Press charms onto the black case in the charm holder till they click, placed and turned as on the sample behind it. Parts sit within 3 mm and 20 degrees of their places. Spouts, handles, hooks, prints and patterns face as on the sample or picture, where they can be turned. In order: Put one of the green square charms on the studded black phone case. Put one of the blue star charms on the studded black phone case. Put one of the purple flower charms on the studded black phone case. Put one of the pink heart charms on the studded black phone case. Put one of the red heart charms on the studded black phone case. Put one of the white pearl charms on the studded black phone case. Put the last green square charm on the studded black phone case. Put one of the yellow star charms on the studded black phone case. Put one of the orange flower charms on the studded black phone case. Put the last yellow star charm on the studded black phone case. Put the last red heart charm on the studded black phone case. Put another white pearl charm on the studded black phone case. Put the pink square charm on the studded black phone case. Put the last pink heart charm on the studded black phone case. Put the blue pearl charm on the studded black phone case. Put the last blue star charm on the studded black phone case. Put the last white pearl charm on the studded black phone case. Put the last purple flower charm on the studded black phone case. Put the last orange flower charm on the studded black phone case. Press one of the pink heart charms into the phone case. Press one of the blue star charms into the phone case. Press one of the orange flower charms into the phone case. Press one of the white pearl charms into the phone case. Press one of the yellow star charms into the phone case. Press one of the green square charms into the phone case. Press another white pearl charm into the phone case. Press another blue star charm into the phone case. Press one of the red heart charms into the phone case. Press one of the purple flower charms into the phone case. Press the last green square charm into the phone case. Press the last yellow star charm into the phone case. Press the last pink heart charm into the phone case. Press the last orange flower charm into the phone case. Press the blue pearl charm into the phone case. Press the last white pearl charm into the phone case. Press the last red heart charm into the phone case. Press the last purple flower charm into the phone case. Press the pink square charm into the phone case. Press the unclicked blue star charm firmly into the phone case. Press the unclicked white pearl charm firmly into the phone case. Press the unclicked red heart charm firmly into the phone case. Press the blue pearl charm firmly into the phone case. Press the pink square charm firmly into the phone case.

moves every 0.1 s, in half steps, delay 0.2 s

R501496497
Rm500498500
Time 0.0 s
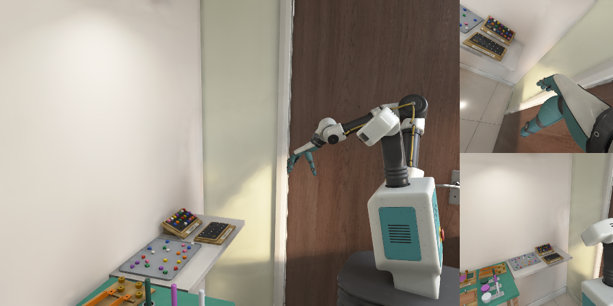C511 R579594626500600500416500554096t515488623i521606624m504606625r487607622l472604602e671525580

Ri498500500m500481499r500489501l500498501
Ri496500500m500456485r500458494l502476507
Ri495500500m502444462r502436467l506446496
Rm502457456r503448447l507438468
Ri498500500m502481468r502476454l504461454
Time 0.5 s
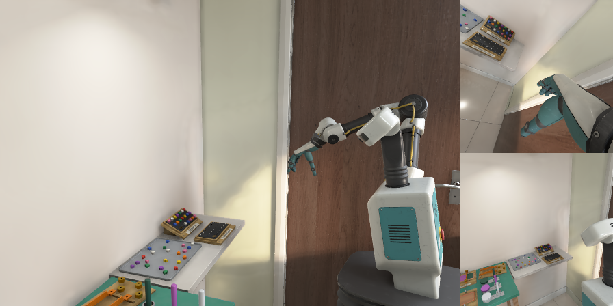C511 R579594626500600500416500554087t515488623i518605624m504574618r487579621l473591608e671525580

Rm501495486r501496475l502487462
Rm500499493r500500493l500501483
Rt500501500i499499500m500500495r500500496l501500495
R501494497t500511501i499489501l501500498
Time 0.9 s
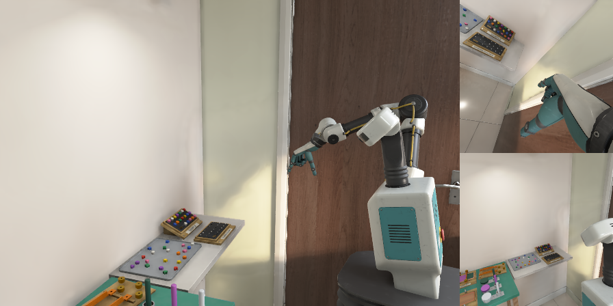C511 R579594626500600500416500554071t515488623i516605624m506543579r490540569l478539563e671525580

R501488497t500512501r500500499
R501486497501500502500t500514499i500485496l500500499
Rt500512494i500487489
Rt500513486i501486483
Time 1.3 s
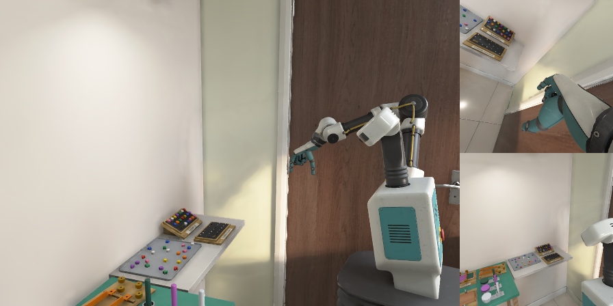C511 R579593626500600500416500554056t515498624i515595625m506544574r490540566l479539560e671524579

Rt500511485i501489487
Rt501511488i502490493
Rt501512494i501490498
Ri501495499
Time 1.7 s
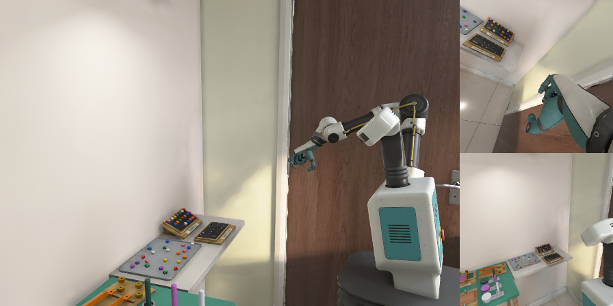C511 R579593626499600500416499554031t516514610i516577608m506544574r490540566l479539560e672524579

Rt501509499i500495500
R503488496t500502499i500498499
R506474495501500502500t501506498i502489496m500500498r500501498l500500498e512490501
R509458491502500504500t501500500i500497500m501500500r500501500l501500500e518478500
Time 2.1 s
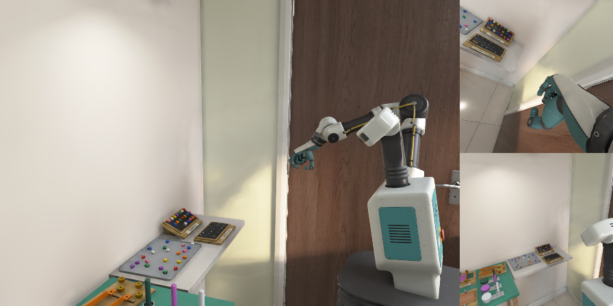C511 R579593626499600500416499554015t517526606i517569608m506544574r490540566l479539560e672524579

R511442490505500504500t501501500m500500501e523466497
R512432489505500504500t501505498i501495499m500500499r500499500l501500500e523460492
R514420488503500505500t501516494i503485493m500500497r500500497l500500498e526452484
R515410485504500507500t500500501i500502501m500500501r500499500l499500500e529450478
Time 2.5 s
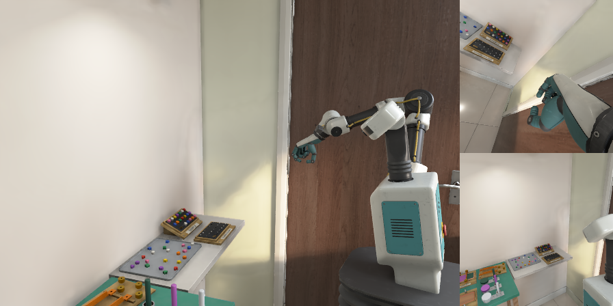C511 R581584625497600502416496554011t518528606i518565607m506543574r490541566l479539559e675520577

R515414485505500506500m500500502r500500501l500500501e529454482
R514424488505500504500e527456491
R512428489502500504500e526458493
R511430490502500504500e524458494
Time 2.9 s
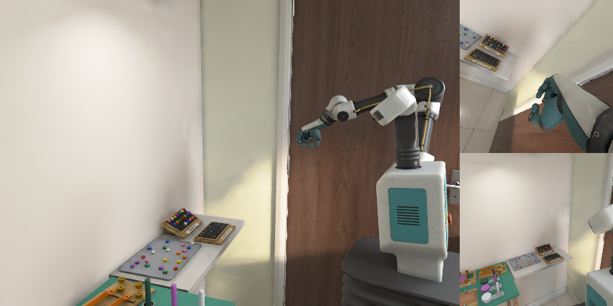C511 R584567623492600505416491553007t518531606i518564607m506543574r490540566l478539559e680509572

R511430490502500504500e524458494
R511432490502500504500e522458495
R511432490502500504500e522460495
R509432491504500503500e522460495
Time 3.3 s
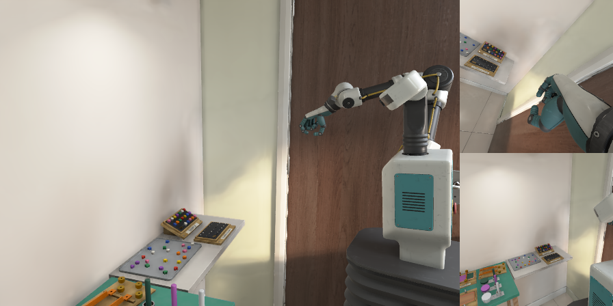C511 R587553621489599506416488553011t518529606i518566608m506543574r490540566l479539560e684499570

R509432491504500503500e522458495
R506434490502500504500e521458498
R506434490502500504500e520458499
R505436493e518458500
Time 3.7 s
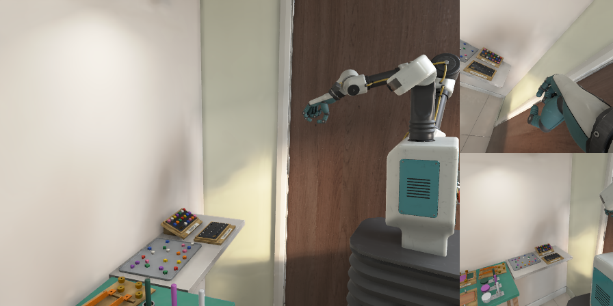C511 R589539620487599508417484553011t518529606i518566608m506543574r490540566l479539560e688489567

R505434493501500502500e518458500
R503438494501500502500e516458501
R503438494e514458501
R503442494503500501500e513458502
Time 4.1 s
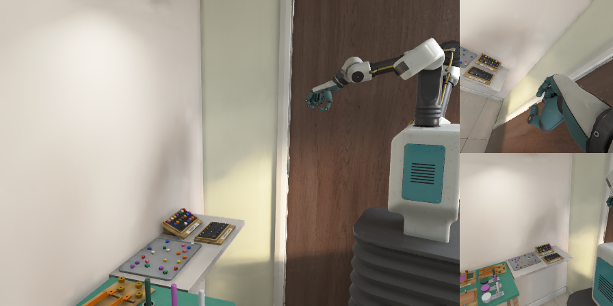C511 R591526619484598509417482553011t518529606i518566608m506543574r490540566l479539560e690479565

R502442495e513460502
R501446493e511460503
R500444496500500500500e511458503
R498446496e508460507
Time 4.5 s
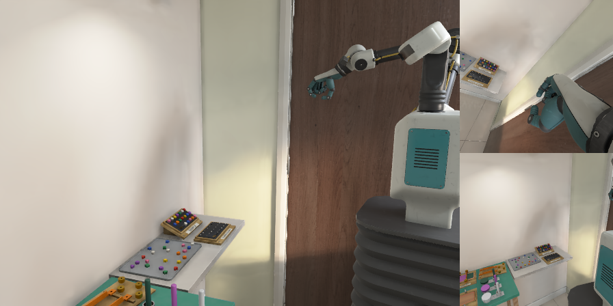C511 R592515618483598511417480552011t518529606i518566608m506543574r490540566l479539560e692469564

R498452496500500500500e507460510
R496464497e511470517
R496476497e511482517
R496486497e508494511
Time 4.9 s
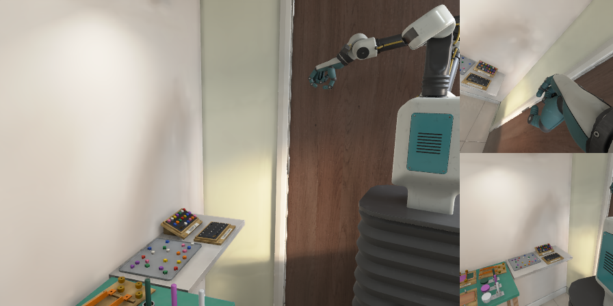C511 R593505618483598511417480552011t518529606i518566608m506543574r490540566l479539560e693459564

Re505504506
hold
hold
hold
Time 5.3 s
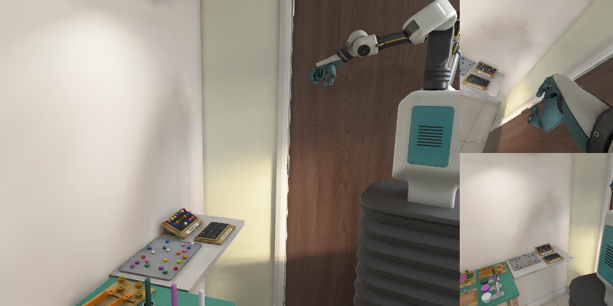C511 R593503618483598511417480552011t518529606i518566608m506543574r490540566l479539560e694456565

hold
hold
B502500505
B506499513
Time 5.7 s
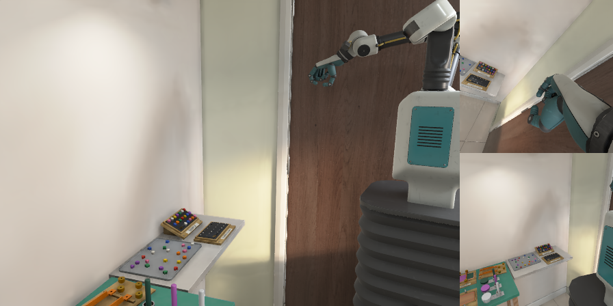C511 R593503618483598511417480552011t518529606i518566608m506543574r490540566l479539560e694456565

B510497524
B514496534
B518496543
B523495552
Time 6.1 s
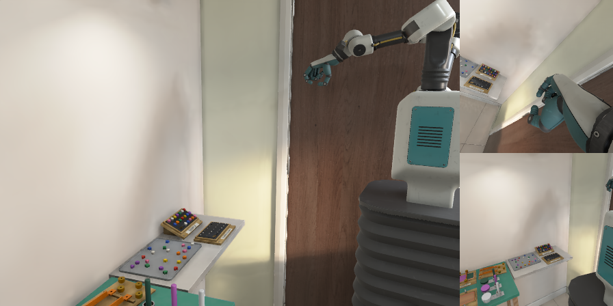C511 R585503617482598510415480548011t518529606i518566608m506543574r490540566l479539560e690456569

B525495559
B528494566
B531494572
B532494576
